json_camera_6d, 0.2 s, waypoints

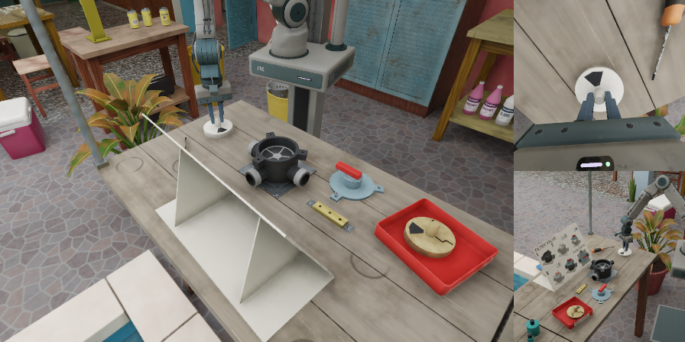R -135 -177 1042, 4 76 65, -96 21 -19, 20. Camera 581, -3 -76 -65
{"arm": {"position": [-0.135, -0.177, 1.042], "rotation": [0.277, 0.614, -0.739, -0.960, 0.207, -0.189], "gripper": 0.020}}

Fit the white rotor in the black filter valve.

{"arm": {"position": [-0.133, -0.185, 1.032], "rotation": [0.231, 0.623, -0.747, -0.972, 0.177, -0.153], "gripper": 0.012}}
